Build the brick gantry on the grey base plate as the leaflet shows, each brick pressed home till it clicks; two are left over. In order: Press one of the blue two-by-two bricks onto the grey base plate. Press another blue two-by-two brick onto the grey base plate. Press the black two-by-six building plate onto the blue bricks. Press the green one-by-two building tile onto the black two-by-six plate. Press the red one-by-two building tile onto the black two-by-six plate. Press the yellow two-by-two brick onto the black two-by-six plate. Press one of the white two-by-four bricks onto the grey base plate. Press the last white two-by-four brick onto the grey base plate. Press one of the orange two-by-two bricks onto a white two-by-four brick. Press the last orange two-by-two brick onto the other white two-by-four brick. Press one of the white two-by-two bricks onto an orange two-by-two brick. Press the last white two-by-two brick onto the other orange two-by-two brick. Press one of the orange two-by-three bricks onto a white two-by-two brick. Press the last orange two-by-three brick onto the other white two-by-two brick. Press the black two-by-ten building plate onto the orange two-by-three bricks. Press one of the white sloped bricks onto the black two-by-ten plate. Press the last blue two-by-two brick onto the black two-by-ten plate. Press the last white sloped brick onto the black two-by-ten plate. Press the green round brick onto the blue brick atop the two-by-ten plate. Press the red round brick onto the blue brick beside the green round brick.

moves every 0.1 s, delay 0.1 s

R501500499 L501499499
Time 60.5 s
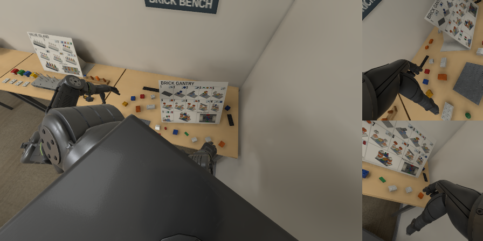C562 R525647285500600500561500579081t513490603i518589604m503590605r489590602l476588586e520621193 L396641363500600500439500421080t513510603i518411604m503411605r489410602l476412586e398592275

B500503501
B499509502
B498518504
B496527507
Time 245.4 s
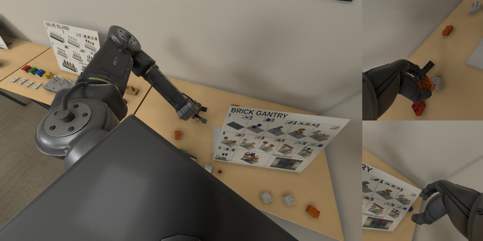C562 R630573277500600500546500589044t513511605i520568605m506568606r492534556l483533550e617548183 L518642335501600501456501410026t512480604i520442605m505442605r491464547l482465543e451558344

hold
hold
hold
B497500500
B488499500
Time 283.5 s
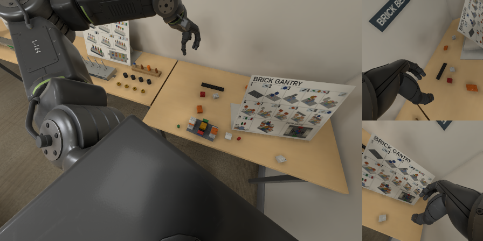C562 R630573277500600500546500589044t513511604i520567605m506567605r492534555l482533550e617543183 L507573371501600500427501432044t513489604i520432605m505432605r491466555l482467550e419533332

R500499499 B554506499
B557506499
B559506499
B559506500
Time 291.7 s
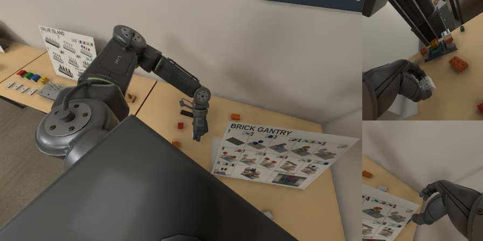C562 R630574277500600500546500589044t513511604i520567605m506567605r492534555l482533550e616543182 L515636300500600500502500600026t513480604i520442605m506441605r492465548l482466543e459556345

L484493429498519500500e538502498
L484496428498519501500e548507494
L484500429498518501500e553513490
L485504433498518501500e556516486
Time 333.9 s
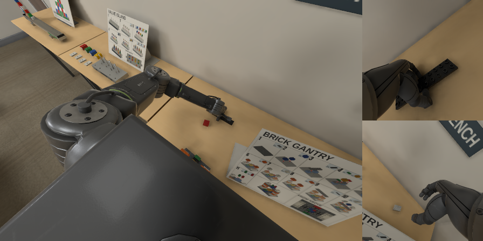C562 R630574277500600500546500589044t513511604i520567605m506567605r492534555l482533550e616543182 L559661344508599488440495420016t514481590i514441590m505464561r492466554l482467549e473583336

Lt501494499i501506499m500500497l501499498
Lt500494499i501507499m500500497r500500498l501500498
L498501499r500500498
L498498499m500500497r500500498l500500498
L498496499r500500498l500500498e501495502
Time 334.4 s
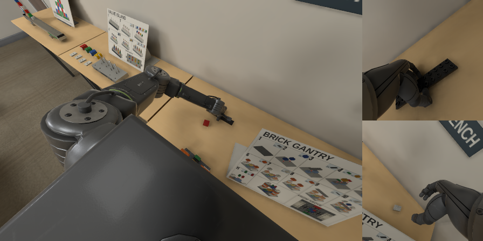C562 R630574277500600500546500589044t513511604i520567605m506567605r492534555l482533550e616543182 L559661344508599488440495420016t514481590i514441591m505463557r492466551l483467547e473583336

L498493499
L499490499m500500498r500500498l500500498
L499487499
L499487499
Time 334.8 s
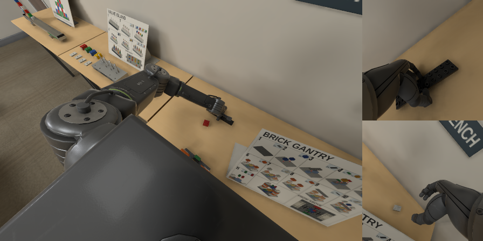C562 R630574277500600500546500589044t513511604i520567605m506567605r492534555l482533550e616543182 L559659343508599488440495420016t514481591i514441591m505463555r492466549l482467545e473581337

L499487500m500499498r499499499l500499499
L499489500
hold
hold
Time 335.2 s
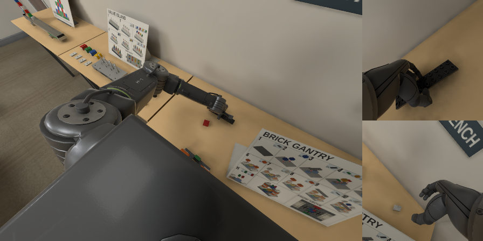C562 R630574277500600500546500589044t513511604i520567605m506567605r492534555l482533550e616543182 L559655343508599488440495420016t514481591i514441591m505462553r491466548l482466543e472579338

Lr500499499l500499499
hold
hold
L498492500500505500500
L498485499499511500500
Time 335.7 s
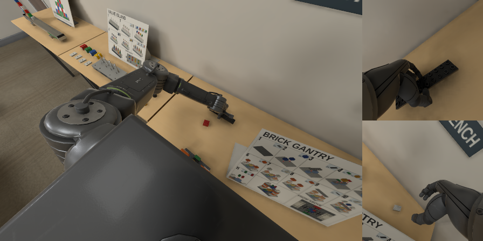C562 R630574277500600500546500589044t513511604i520567605m506567605r492534555l482533550e616543182 L559654343508599488439495421016t514481591i514441591m505462553r491465547l482465543e472579338

L496475495499521499500
L494470491499529499500e487470513
L490469486499535500500e486465513
L487469481498537500500e488462512
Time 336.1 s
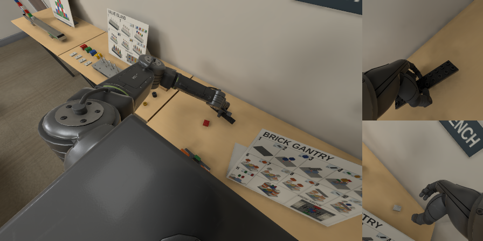C562 R630574277500600500546500589044t513511604i520567605m506567605r492534555l482533550e616543182 L557646341504599486420494440016t514481591i514442591m505462553r491465547l482465543e468571341

L484472476498538500500
L482475474498539500500
L481479472498539501500
L480481470498539501500
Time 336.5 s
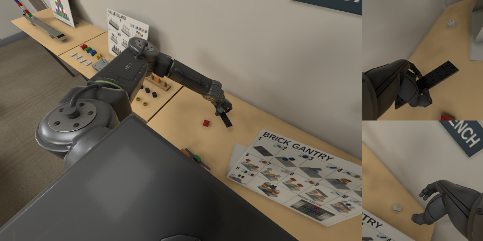C562 R630574277500600500546500589044t513511604i520567605m506567605r492534555l482533550e616543182 L553639334497599484404493474016t514481591i514442591m505462553r491465547l482465543e464560344

L480484469498539501500
L479486467498539501500
L479488466498540501500
L478489466498540501500
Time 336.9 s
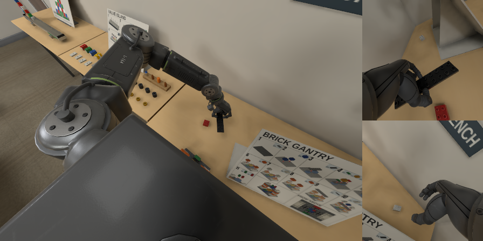C562 R630574277500600500546500589044t513511604i520567605m506567605r492534555l482533550e616543182 L545634323488598486403492523016t514481591i514442591m505462553r491465547l482465543e462556345

L478490466498540501500
L478491465499539502500e504502500
L478492465499539502500e509500500
L477493465499539502500
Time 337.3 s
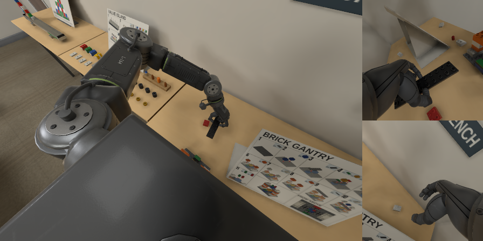C562 R630574277500600500546500589044t513511604i520567605m506567605r492534555l482533550e616543182 L538630312482598492422491562016t514481591i514442591m505462553r491465547l482465543e462557345

L477494465499540502500
L477495464500540502500
L477497465500540502500
L477497464500539502500e524500497
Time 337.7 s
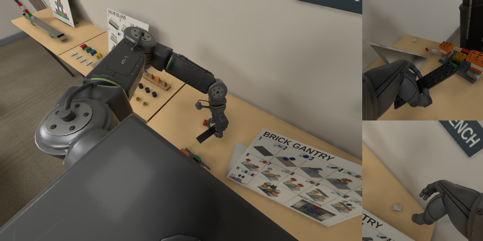C562 R630574277500600500546500589044t513511604i520567605m506567605r492534555l482533550e616543182 L531629301479598501456489589016t514481591i514442591m505462553r491465547l482465543e467558344

L476498465500539502500e526500496
L476499465500539502500e528500495
L476500465501539501500e529501494
L476501465501539501500e533501492
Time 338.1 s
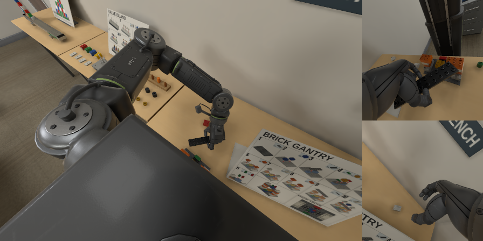C562 R630574277500600500546500589044t513511604i520567605m506567605r492534555l482533550e616543182 L524629290480597511499489599016t514481591i514442591m505462553r491465547l482465543e475558343

L476502465501539501500
L476503466501539501500e541496487
L477505468501537501500e543492485
L478507471501534501500e542493483
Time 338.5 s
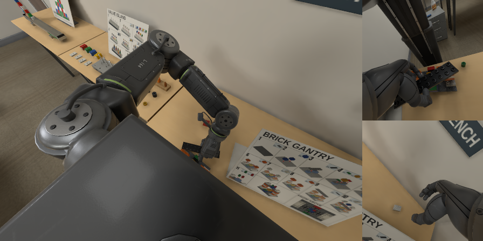C562 R630574277500600500546500589044t513511604i520567605m506567605r492534555l482533550e616543182 L517630280486597520541487590016t514481591i514442591m505462553r491465547l482465543e488557340

L482510477501528501500e534501484
L487511484500521500500
L493512491500513500500
L496511496
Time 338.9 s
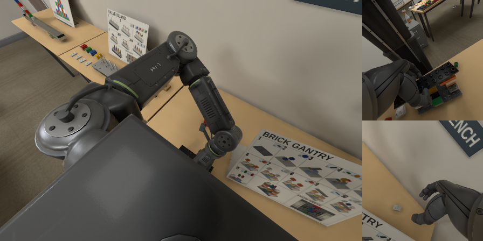C562 R629574277500600500546500589044t513511604i520567605m506567605r492534555l482533550e616543182 L512633274492597524564487576016t514481591i514442591m505462553r491465547l482465543e497558335

L498508499
L498505499
L499503500
hold
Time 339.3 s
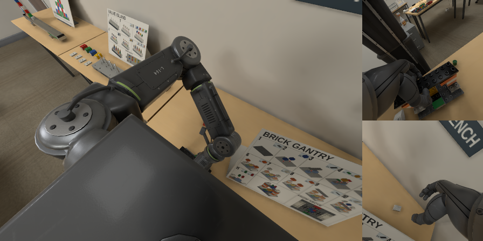C562 R630574277500600500546500589044t513511604i520567605m506567605r492534555l482533550e616543182 L512635273492597524566487574016t514481591i514442591m505462553r491465547l482465543e498559334

L499500500
hold
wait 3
L498504499501500501500
L498508498502500502500
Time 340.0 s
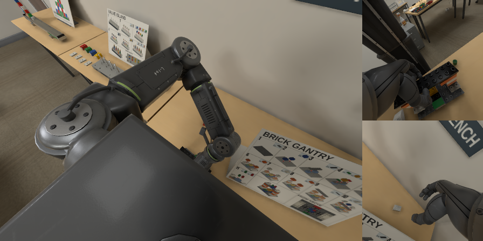C562 R630574277500600500546500589044t513511604i520567605m506567605r492534555l482533550e616543182 L512636273492597524566487574016t514481591i514442591m505462553r491465547l482465543e498560334

L498508498502500502500
hold
hold
hold
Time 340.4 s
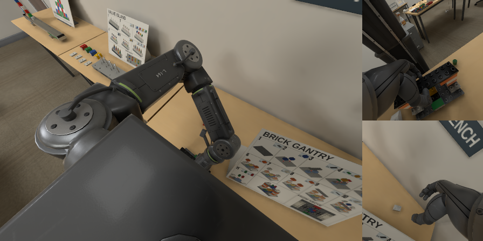C562 R630574277500600500546500589044t513511604i520567605m506567605r492534555l482533550e616543182 L512638273490596526566487574016t514481591i514442591m505462553r491465547l482465543e499561333

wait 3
L498501499500500501500
L498502498
L498502499
L499502501
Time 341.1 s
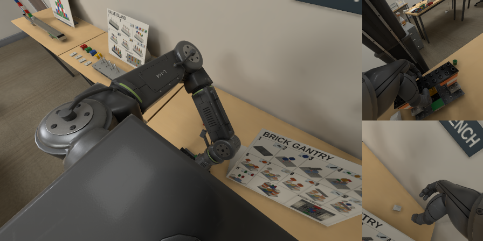C562 R630574277500600500546500589044t513511604i520567605m506567605r492534555l482533550e616543182 L512638273489596526566487574016t514481591i514442591m505462553r491465547l482465543e500562333

L500501501t502494498i501507497r500499500
L501501499
L499501497
L497501497
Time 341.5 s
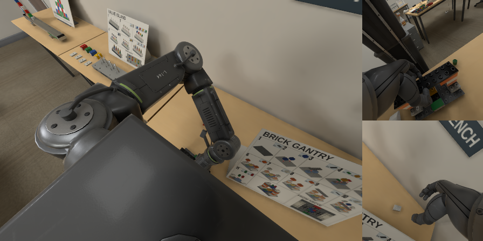C562 R630574277500600500546500589044t513511604i520567605m506567605r492534555l482533550e616543182 L512639273489596526566488574016t515481591i515442591m505462553r492464547l482465543e500562333

L496501498
L496501500
L498502501
hold
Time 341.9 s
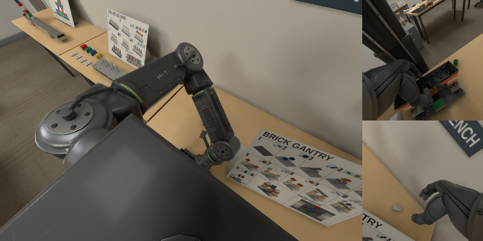C562 R629574277500600500546500589044t513511604i520567605m506567605r492534555l482533550e616543182 L512639272489596526566487574016t515481591i515442591m505462553r492464547l482465543e500562333

L500503501
hold
Lt499494498
L499502501
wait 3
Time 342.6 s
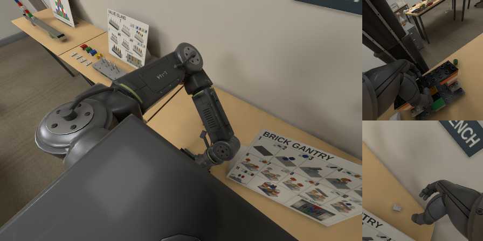C562 R630574277500600500546500589044t513511604i520567605m506567605r492534555l482533550e616543182 L512639273489596526566487574016t515481590i514441591m505462553r492464547l482465543e500562333

L499501501t499497499i500504499
L499500501t501500500i500501500
Lt500501500i500499500
Lt500502500i500498500
L499498500t500503500i500497500
L499496500t500504500i500497500
L499491499t497507500i499493500m500501504r500500501l500501503
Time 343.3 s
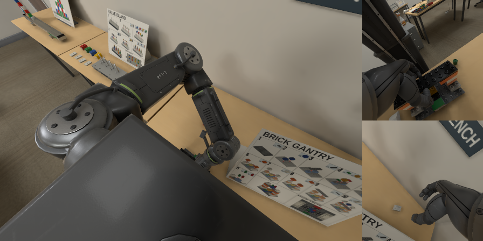C562 R630574277500600500546500589044t513511604i520567605m506567605r492534555l482533550e616543182 L512639273489596526566487574021t516484590i514438591m505462553r492464547l482465543e500562333

L498487499m500500505r500502505
L498485500m500500506r500501504l500502505
L498485500i499498500m500500505l500500503
L499489500t500501500m500500504r500502503l500500503
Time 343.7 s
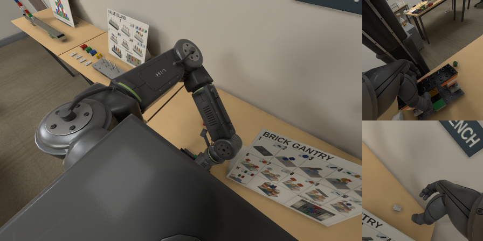C562 R630574277500600500546500589044t513511604i520567605m506567605r492534555l482533550e616543182 L512634273489596526566487574029t513490591i513432591m505463560r492465552l481467547e499560333

Li500499501m500500503r500502503
Lm500500502r500501503
Ll501500501
Lr500499501l501501501
hold
L500500499t500495500i500505500
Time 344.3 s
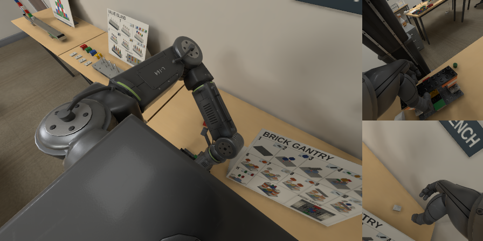C562 R630574277500600500546500589044t513511604i520567605m506567605r492534555l482533550e616543182 L512633273489596526566487574030t513490591i513431592m505463562r492466555l482467550e499559334

L502500497498500499500
L504501495496500498500t501495500i501505500
L505501494495500498500t501497500i501505500
L505501494495500498500t501498500i501505500e500501500
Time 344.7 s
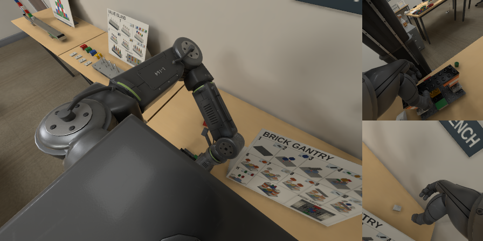C562 R629574277500600500546500589044t513511604i520567605m506567605r492534555l482533550e616543182 L513633271490597523566489575022t513485591i514437592m505463562r492466555l482467550e499560334

L505501494495500498500t500498500i500505500
L506501493495500497500i500505500
L506501493494500497500t500498500i500505500
L506501493494500497500t501496500i501505500
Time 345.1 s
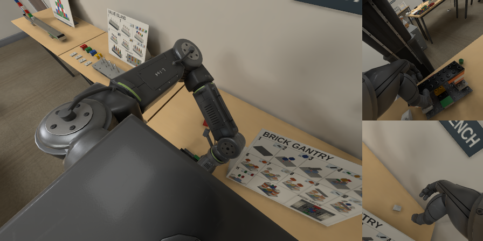C562 R629574277500600500546500589044t513511604i520567605m506567605r492534555l482533550e616543182 L516634269493598517566492575016t513483591i514443592m505463562r492466555l482467550e499561333

L505501494494500498500t501496500i501505500
L505501494495501498500t501496500i501505500
L505501494495501498500t500496500i500505500
L506501493495501497500t500496500i500505500
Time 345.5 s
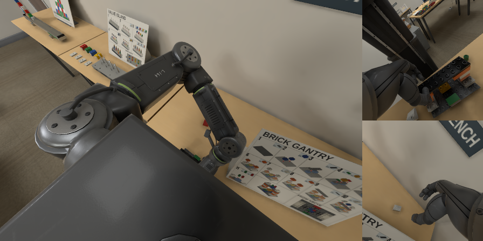C562 R629574277500600500546500589044t513511604i520567605m506567605r492534555l482533550e616543182 L518634267495599511566495575008t514477591i515450592m505463562r492466555l482467550e498563333

L506501493495500497500t500496500i500505500
L505501494495500498500t500496500i501505500
L505501494495500498500t500496500i501505500
L505501494495500498500t500496499i501505499
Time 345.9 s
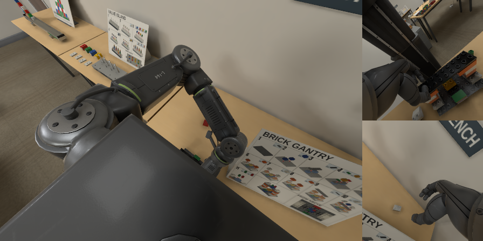C562 R629574277500600500546500589044t513511604i520567605m506567605r492534555l482533550e616543182 L520635264497600505566498575001t514473591i516455592m505463562r492466555l482467550e498565333

L505501494494500497500t500496499
L504503495t500496500
L502505496t500496500
L500508498t500496500
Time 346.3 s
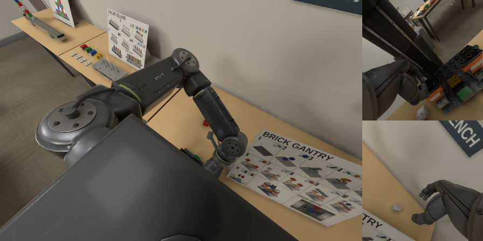C562 R629574277500600500546500589044t513511604i520567605m506567605r492534555l482533550e616543182 L522636263499600500566500575000t514469591i516458591m505463562r492466555l482467550e498567333

L499508499t500495500
L499509500t500495500
L499511500t500498499i500503499
L499514500t501495497i501507497m500500498r500500498l500500499
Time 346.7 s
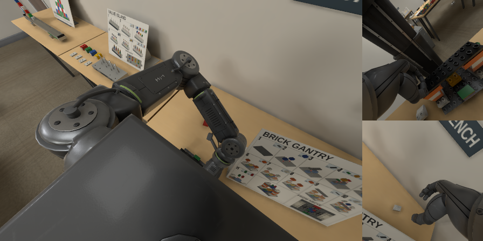C562 R630574277500600500546500589044t513511604i520567605m506567605r492534555l482533550e616543182 L522638263500600500566500575000t514466590i516457591m505463562r492466555l482467550e498568332

L499516500t502492495i502510495m500500497l500500498
L500517501r500500497l501500498
Lm500500497l501500498
L500500501500500500500r500500498l501499498
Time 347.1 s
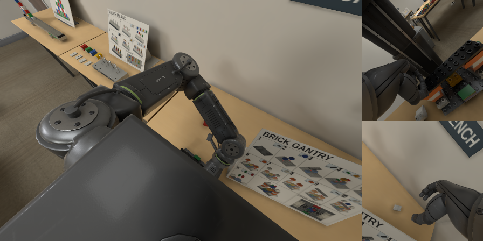C561 R630574277500600500546500589044t513511604i520567605m506567605r492534555l482533550e617543183 L522639263499600500566501575000t514468588i517459588m505463558r492466552l483467547e498569332

Lm500500497r500500498l500500498
Lr500500498l500500498
Lm500500497r500500498l500500498
Lr500500498
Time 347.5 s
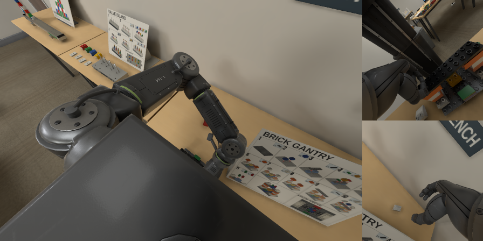C562 R630574277500600500546500589044t513511604i520567605m506567605r492534555l482533550e616543182 L522638262499600500566501575000t514467590i516459590m505463555r492467550l482467545e498569332

Li502509495m500500498r500499498l500499498
L497498502500500499500i502508495m500500498
L494491506500500498500t501496498i501503498m500500498r500499498l500499498
L481488517t500499499i500501499m500499499r500499499l500499499
